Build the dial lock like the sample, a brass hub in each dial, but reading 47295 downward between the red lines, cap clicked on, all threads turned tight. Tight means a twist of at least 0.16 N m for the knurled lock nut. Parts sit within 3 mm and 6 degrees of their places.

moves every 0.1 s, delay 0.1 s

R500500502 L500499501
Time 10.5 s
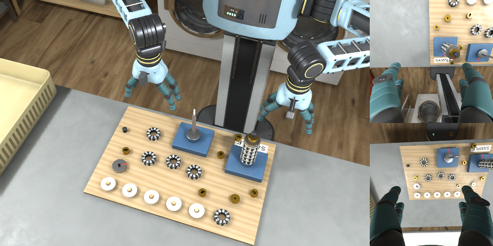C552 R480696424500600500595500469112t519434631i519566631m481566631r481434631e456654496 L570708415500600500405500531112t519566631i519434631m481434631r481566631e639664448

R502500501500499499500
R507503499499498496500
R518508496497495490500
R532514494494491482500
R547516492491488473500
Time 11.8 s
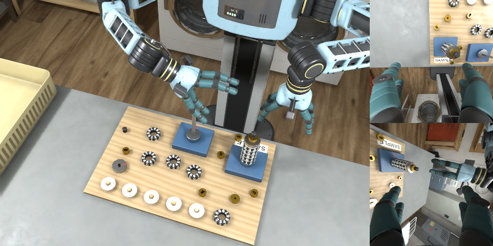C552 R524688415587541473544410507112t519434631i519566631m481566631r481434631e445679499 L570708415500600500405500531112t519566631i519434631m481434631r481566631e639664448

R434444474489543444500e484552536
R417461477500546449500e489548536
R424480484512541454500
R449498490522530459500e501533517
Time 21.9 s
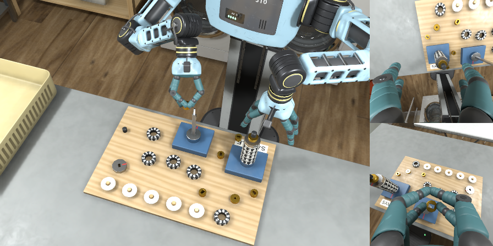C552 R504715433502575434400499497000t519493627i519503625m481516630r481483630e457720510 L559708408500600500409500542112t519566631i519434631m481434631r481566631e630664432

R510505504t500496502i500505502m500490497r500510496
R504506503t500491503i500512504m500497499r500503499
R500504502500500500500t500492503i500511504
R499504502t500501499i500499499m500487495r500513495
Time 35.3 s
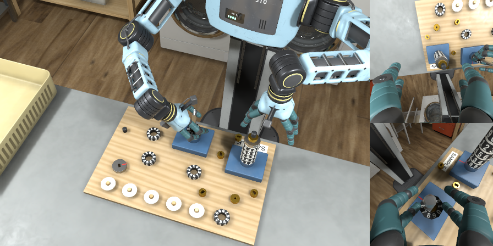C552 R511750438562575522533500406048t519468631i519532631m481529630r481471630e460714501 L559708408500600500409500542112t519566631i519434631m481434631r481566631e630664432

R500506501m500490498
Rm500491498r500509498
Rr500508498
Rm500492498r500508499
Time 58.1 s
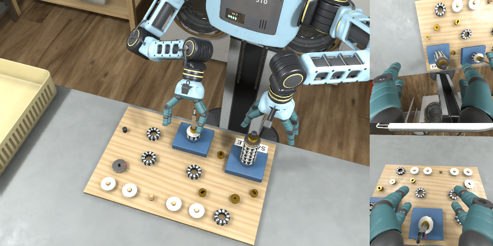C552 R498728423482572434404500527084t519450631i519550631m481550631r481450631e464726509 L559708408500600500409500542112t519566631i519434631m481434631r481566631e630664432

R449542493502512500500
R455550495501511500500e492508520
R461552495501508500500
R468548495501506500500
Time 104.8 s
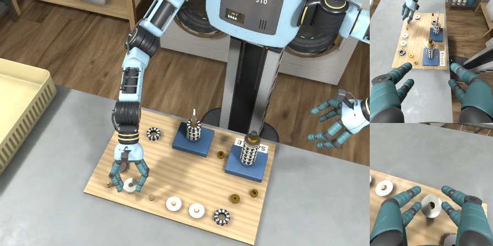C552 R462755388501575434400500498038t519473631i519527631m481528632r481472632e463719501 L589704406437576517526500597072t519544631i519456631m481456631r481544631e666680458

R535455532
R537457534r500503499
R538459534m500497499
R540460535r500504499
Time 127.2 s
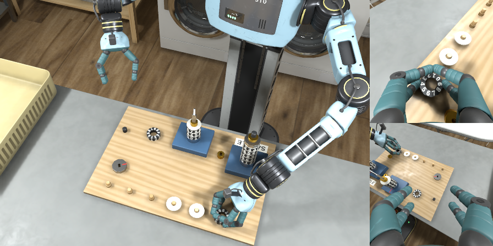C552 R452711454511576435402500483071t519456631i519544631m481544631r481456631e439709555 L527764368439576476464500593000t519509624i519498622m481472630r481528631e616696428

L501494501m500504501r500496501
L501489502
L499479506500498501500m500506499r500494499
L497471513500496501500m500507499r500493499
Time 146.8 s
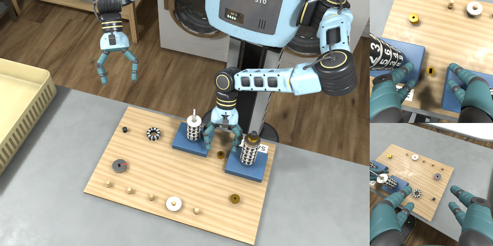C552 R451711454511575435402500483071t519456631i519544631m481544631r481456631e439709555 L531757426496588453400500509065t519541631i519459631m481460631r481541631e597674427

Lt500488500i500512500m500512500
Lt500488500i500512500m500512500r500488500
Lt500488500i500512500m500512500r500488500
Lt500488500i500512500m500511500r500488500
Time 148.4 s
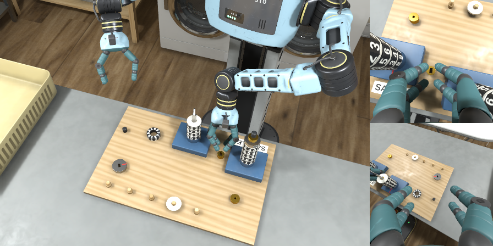C552 R451711454511576435402500483071t519456631i519544631m481544631r481456631e439709555 L531758426496588453400500509011t519514631i519487631m481486631r481513631e597674427

L501501501
L501501501
L501501501
L502505501
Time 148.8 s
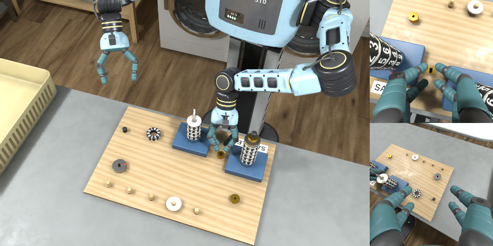C552 R451711454511576435402500483071t519456631i519544631m481544631r481456631e439709555 L531758426496588453400500509012t519514631i519486631m481486631r481513631e597675427

L502509500
L502513500
L501514500
L501512501
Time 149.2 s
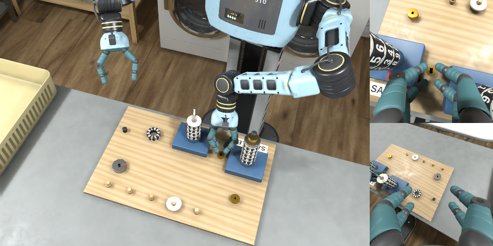C552 R451711454511576435402500483071t519456631i519544631m481544631r481456631e439709555 L531761426496588453400500508012t519514631i519486631m481486631r481513631e597676427

L501509500
L500504497
L498502492
L497500488
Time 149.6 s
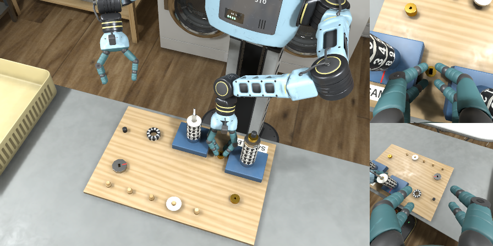C552 R451711454511575435402500483071t519456631i519544631m481544631r481456631e439709555 L531764425496588453400500508012t519514631i519486631m481486631r481513631e596678427

L497500486
L497499485
L496499485
L496499485
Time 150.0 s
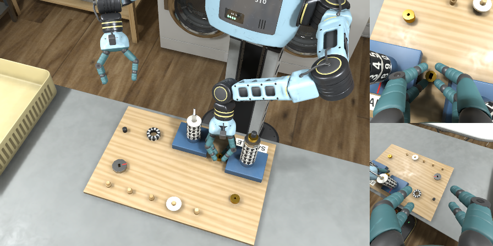C552 R451711454511576435402500483071t519456631i519544631m481544631r481456631e439709555 L529765420496588453400500508012t519514631i519486631m481486631r481513631e596679427

L496499484
L496499484
L496499484
L496500485
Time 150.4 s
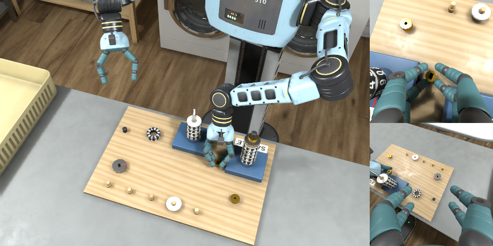C552 R451711454511575435402500483071t519456631i519544631m481544631r481456631e439709555 L528764414496588453400500509012t519514631i519486631m481486631r481513631e596679427

L496500485
L496499485
L496499484
L496499484
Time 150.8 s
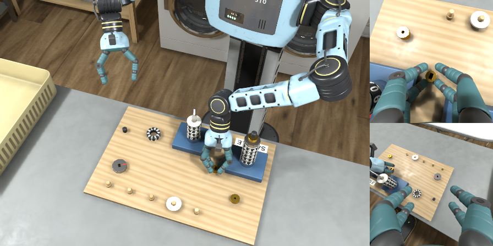C552 R451711454511575435402500483071t519456631i519544631m481544631r481456631e439709555 L526765409496588453400500509012t519514631i519486631m481486631r481514631e595679427

L496499484
L497499486
L498498489
L499493495
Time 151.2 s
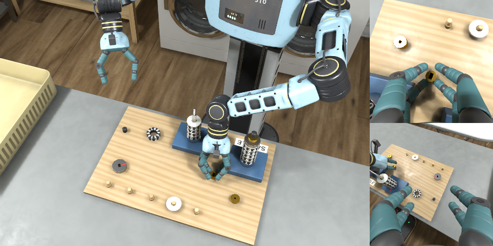C552 R451711454511576435402500483071t519456631i519544631m481544631r481456631e439709555 L524764404496588453400500508012t519514631i519486631m481486631r481514631e595680428

L501486500e501491500
L502480502e503486500
L502478502
L502484502
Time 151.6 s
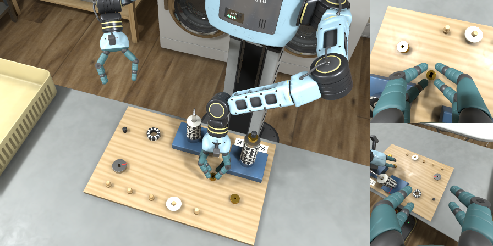C552 R451711454511575435402500483071t519456631i519544631m481544631r481456631e439709555 L524760403496588453400500509012t519514631i519486631m481486631r481514631e595678428

hold
hold
hold
L500496499499501500500t500506500i500494500m500494500r500507500
L500492498498503500500t500518500i500482500m500482500r500518500
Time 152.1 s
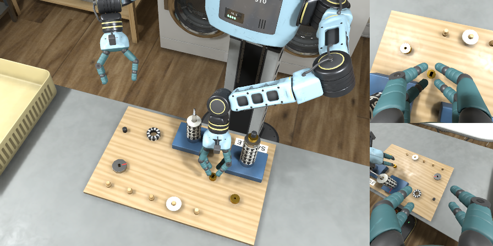C552 R451712454511576435402500483071t519456631i519544631m481544631r481456631e439709555 L524757403496588453400500509012t519514631i519486631m481486631r481514631e596675428

L499491497495509501500t500524500i500476500m500476500r500524500
L500492497492514502500r500520500
L501495497490519502500
L501498497489520503500
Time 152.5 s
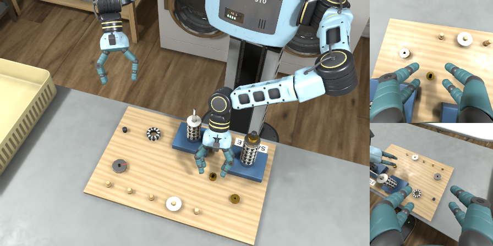C552 R451712454511575435402500483071t519456631i519544631m481544631r481456631e439709555 L523754402491586449401500517053t519536631i519466631m481466631r481534631e598674427

L501501497490520504500
L501503498491519504500
L501504499493515503500
L501506501495510502500
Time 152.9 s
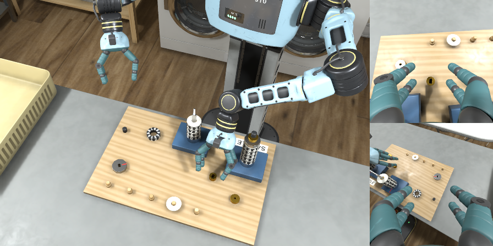C552 R451711454511575435402500483071t519456631i519544631m481544631r481456631e439709555 L523754401475578443408500540061t519539631i519462631m481462631r481539631e603673427

L501507501
L501508501
L501507500
L501506500
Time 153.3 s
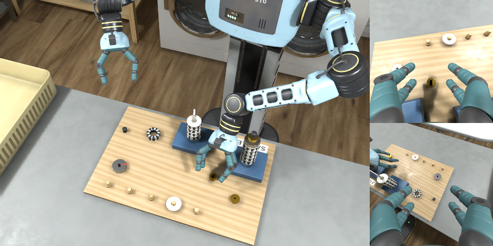C552 R451711454511576435402500483071t519456631i519544631m481544631r481456631e439709555 L523756401469576442412501548061t519539631i519462631m481462631r481539631e605675427

L501504501
L502503501
hold
hold
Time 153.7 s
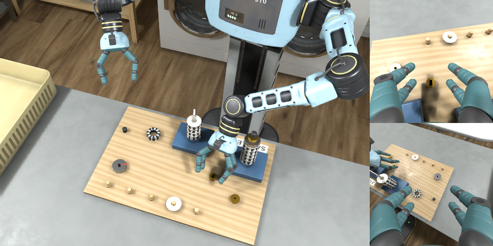C552 R451711454511576435402500483071t519456631i519544631m481544631r481456631e439709555 L523758401469576442412500548061t519539631i519462631m481462631r481539631e605676426

hold
L501502500t500494500i500506500m500506500r500494500
L501505500t500488500i500512500m500512500r500488500
L501510500t500488500i500512500m500512500r500488500
L501512500t500488500i500512500m500512500r500488500
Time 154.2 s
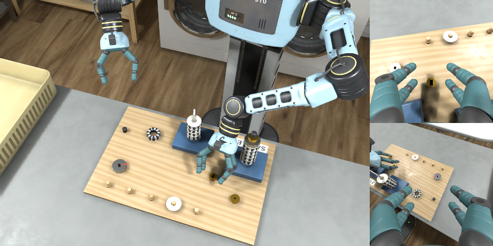C552 R451711454511576435402500483071t519456631i519544631m481544631r481456631e439709555 L523759401469576442412500548052t519534631i519466631m481466631r481535631e605677426

L501512501t500488500i500512500m500512500r500488500
L501509501t500488500i500512500m500512500r500488500
Lt500497499i500504499m500504499r500496499
L502502500t500491496i500514495m500514495r500486495
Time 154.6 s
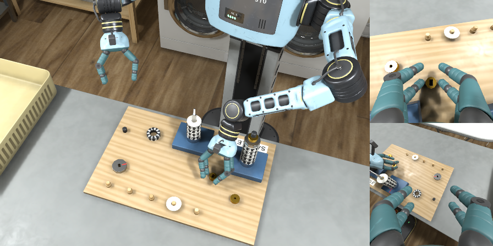C552 R451711454511576435402500483071t519456631i519544631m481544631r481456631e439709555 L523763401469576442412500548023t519519631i519480631m481480631r481521631e604679426

Lt500485494i500523490m500523490r500477490
Lt500481492i500528486m500529486r500471486
Lt500487494i500519490
L501499501t500494497i500510495m500524489r500476489
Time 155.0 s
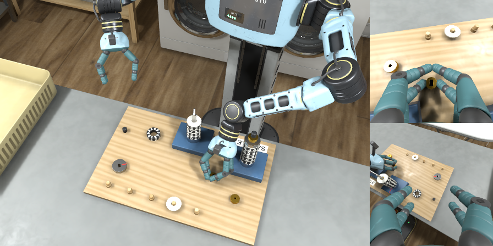C552 R451711454511576435402500483071t519456631i519544631m481544631r481456631e439709555 L523764400469576442412500548000t519507627i519496626m481484630r481517630e604680426

L501494501t500501500i500501500m500515494r500485494e500495500
Re500502497 L500488501t500507503i500491504m500505499r500495499e500491500
L498479502500503501500t500508503i500488504m500502500r500497500e502484501
L495473505500507501500i500490503r500497499e506482501
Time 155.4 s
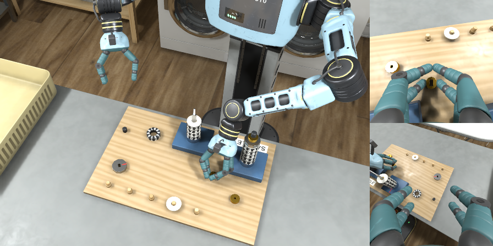C552 R451711454511576435402500483071t519456631i519544631m481544631r481456631e439709555 L523762401469576442412500548002t519511629i519493627m481483631r481518631e604678426

L490463510500513500500t500498499i500503499m500512496r500488496
L485457514500518500500t500489495i500516492m500522490r500477490
L484454518500522500500t500484492i500523487m500529485r500472485
L484454519500524500500t500488494i500518490
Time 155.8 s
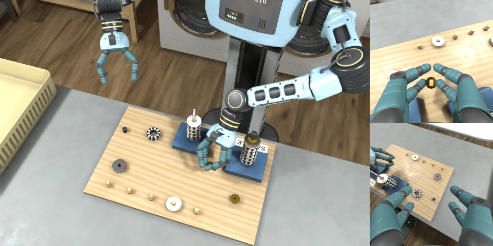C552 R451711454511575435402500483071t519456631i519544631m481544631r481456631e439710555 L519749404460575448421500561000t519508627i519495626m481483631r481517631e606671427

L487457520500524500500t500495498i500508496m500524489r500477489e514472507
L490460519500524500500t500502501i500499501m500514494r500486495e512471509
L492463520500525501500t500508503i500489504m500504498r500496499
L495465520500525501500t500509503i500488504m500503499r500498499
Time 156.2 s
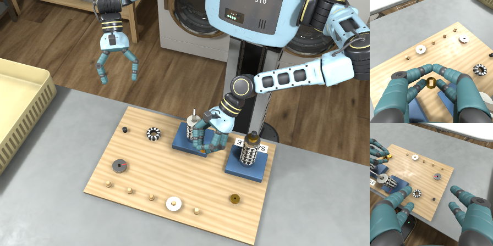C552 R451712454511575435402500483071t519456631i519544631m481544631r481456631e439710555 L513735411447576461441501581000t519509627i519495626m481483631r481517630e611661429

L497467521500525500500t500504501i500494502m500507497r500493497
L498469522501525500500t500493498i500509496m500519493r500482493
L499472524501525500500t500484493i500522489m500528486r500472486
L499475525501525500500i500521489m500528486r500472486
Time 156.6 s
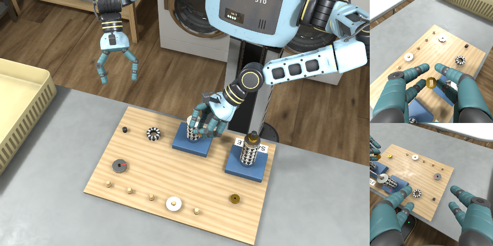C552 R451711454511575435402500483071t519456631i519544631m481544631r481456631e439710555 L512724418438576479468500595003t519511628i519492627m481483630r481517630e616653433

L499479526500525500500i500513493
L498483527500525500500t500498499i500504498m500520492r500481492
L496488528500525500500t500504502i500495503m500510497r500490497
L493492528501525500500t500509503i500487504m500503499r500498499
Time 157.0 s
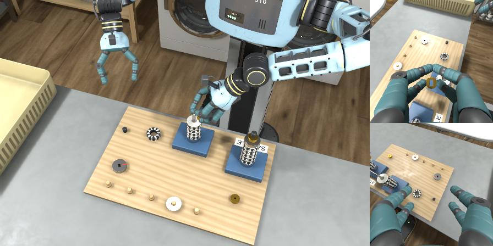C552 R451711454511576435402500483071t519456631i519544631m481544631r481456631e439710555 L510716428435576497497501600000t519508627i519496625m481483630r481517630e620654433

L491496526501523501500t500508503i500488504m500503499
L490499522501520501500t500499499i500500499m500513495r500488495
L492500516500515501500t500489495i500516493m500523490r500477490
L496502510500510500500t500484493i500523488m500528486r500471486
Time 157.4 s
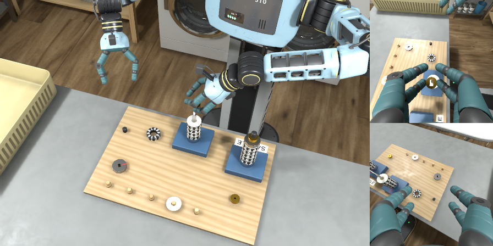C552 R451711454511576435402500483071t519456631i519544631m481544631r481456631e439710555 L507715436436575515523500597009t519513629i519488628m481483630r481518630e618660430

L499503505i500518491r500472486
L501505502t500495498i500509496m500524489r500476489
L501504501t500501501i500499500m500515494r500485494
L501504501t500508503i500490503m500505498r500495498
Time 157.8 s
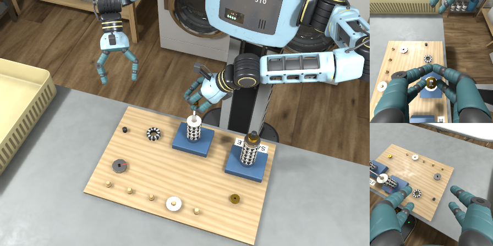C552 R451711454511576435402500483071t519456631i519544631m481544631r481456631e439710555 L506716438437576519529500596000t519508627i519496625m481483630r481517630e616663429

L501503501t500509503i500488504m500503499r500498499
Lt500504502i500494503m500507498r500493498
Lt500493497i500509496m500519492r500481492
Lt500484493i500522489m500528486r500471486
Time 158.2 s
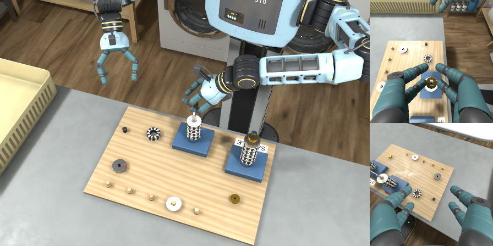C552 R451711454511576435402500483071t519456631i519544631m481544631r481456631e439710555 L506717438437575519529500596011t519515630i519487629m481483630r481518630e616663429

Lt500486493i500521489m500528486
Lt500492496i500513493
Lt500498499i500504498m500520491r500481491
L502500500t500504502i500495502m500510496r500490496
L502503500t500509504i500487505m500503500r500498500
L502506500m500503499
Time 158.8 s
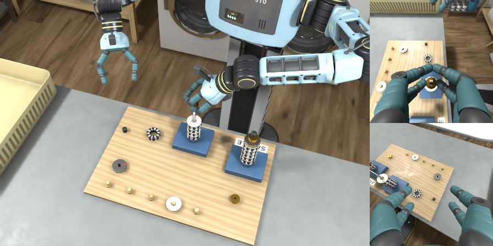C552 R451711454511576435402500483071t519456631i519544631m481544631r481456631e439710555 L506717438437576519529500596000t519509627i519495625m481483630r481517630e616663429

L502511500t500499499i500501499m500513495r500487495
L501514500t500488494i500517491m500524488r500475488e497503499
L501517500t500484492i500523487m500529485r500471485
L501518501t500489495i500517491m500528486r500472486
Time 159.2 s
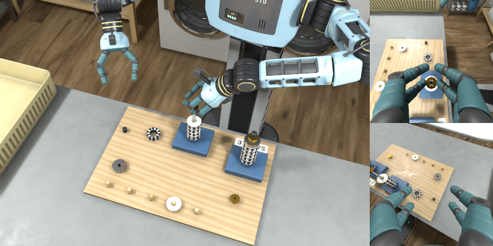C552 R451711454511576435402500483071t519456631i519544631m481544631r481456631e439710555 L506721438437576519529500596003t519510628i519492627m481483630r481517630e616665429

L502518501t500495498i500508496m500524489r500476489
L502517501t500501501i500499501m500515494r500485494
L502518500t500508503i500490504m500505498r500495498
L501519500t500509504i500488505m500502500r500497500
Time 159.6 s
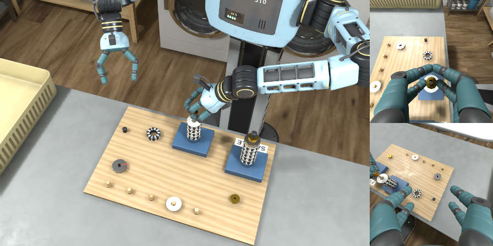C552 R451711454511576435402500483071t519456631i519544631m481544631r481456631e439710555 L506727438437576519529500596000t519508627i519496625m481483630r481517630e615666428

L501517501t500504502i500494503m500508498r500492498
L501512501t500492497i500510496m500519492r500481492
Lt500484492i500522488m500529485r500471485
Lt500486493
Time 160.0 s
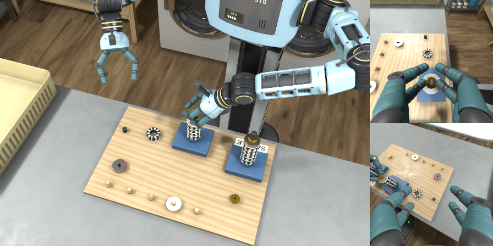C552 R451711454511576435402500483071t519456631i519544631m481544631r481456631e439710555 L506733438437575519529500596008t519513629i519489628m481483631r481517631e614669428

Lt500493496i500512493m500527486r500473486
Lt500499500i500503499m500519492r500481492
Lt500505503i500494503m500509497r500491497
R502500500t500494500i500506500m500506500r500494500 Lt500509503i500488504m500504499r500496499
R505505499i500507500m500507500 L501500500500499500500t500514504i500482505m500497500r500503500
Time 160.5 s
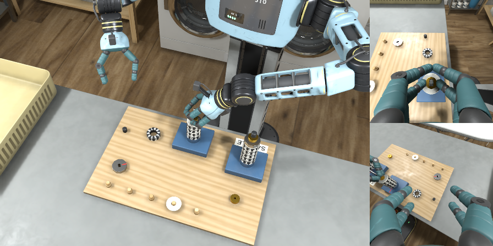C552 R451711454511576435402500483071t519456631i519544631m481544631r481456631e439710555 L506734438437576519529500596000t519510628i519494626m481483630r481517631e614669428

R509513496 Lt500524503i500472505m500484501r500516501
R516527492500501500500r500497500 Lt500529502i500469503m500475501r500525501
R523540487500502500500t500499500 L503499501500501500500t500523500i500475501m500477500r500523500
R528551484500502500500 L508498499i500485499
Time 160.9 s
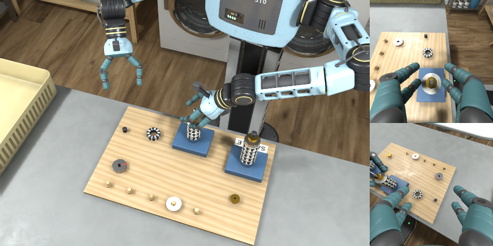C552 R455718452511576436401500483083t519450631i519550631m481550631r481450631e440711555 L506734438437576518528500596056t519537632i519465632m481467632r481533632e614669428

R531555482500502500500 L515496496t500504499
R533557481500502500500 L528492490
R533556481499503500500 L540488484500499500500t500499500i500500499e542499507
R532554482 L550483478i500501500
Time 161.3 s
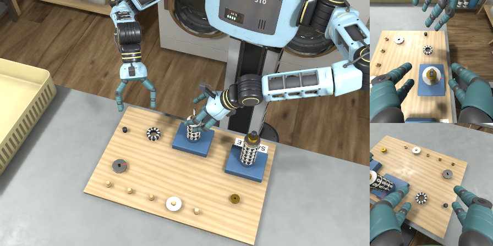C552 R465737446510576435401500486084t519450631i519550631m481550631r481450631e445720552 L512732436437576519529500596073t519545631i519455631m481457631r481543631e618670428

R529550484499502500500 L554479475500499500500
R521539489 L555477473
R513528493500501501500 L555475472
R506518498 L554475472
